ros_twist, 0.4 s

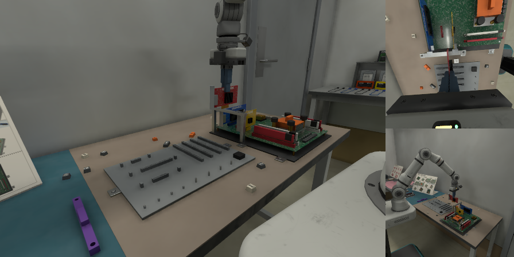R 578 -166 185, 2 1 -100, -99 -12 -2, 1. Base. Camera 83 274 268, 81 -50 -32, -54 -84 -3

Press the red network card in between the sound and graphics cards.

twist: {linear: {x: 0.074, y: -0.224, z: -0.009}, angular: {x: 0.00, y: 0.04, z: 0.00}}
gripper: {position: 0.000}
cmd_vel: {linear: {x: 0.000, y: 0.000}, angular: {z: 0.000}}
